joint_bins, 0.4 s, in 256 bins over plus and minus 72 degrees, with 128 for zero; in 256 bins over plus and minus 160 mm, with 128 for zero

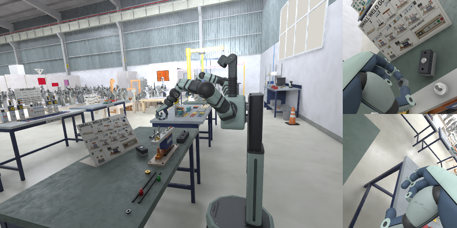R joints 158 53 44 87 75 -13 -52, 510 -410 313, 0 0 -100, 98 -20 0, 26, tips 13 13 91, 13 66 91, 5 37 62, -8 34 55. L joints 160 56 43 113 75 -3 -26, 475 347 254, 1 0 -100, -95 -30 -1, 6, tips 14 -25 90, 15 -51 92, 5 -38 53, -9 -36 47. Torso joints 719. Base. Camera -49 1386 518, 39 -90 -19, -92 -39 -6

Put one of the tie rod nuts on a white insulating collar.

128 128 128 128 128 128 128 82 128 128 128 128 128 128 128 128 128 128 128 128 128 128 128 128 128 128 128 0 128 128 128 128 128 128 128 128 128 128 128 128 128 146 84 135
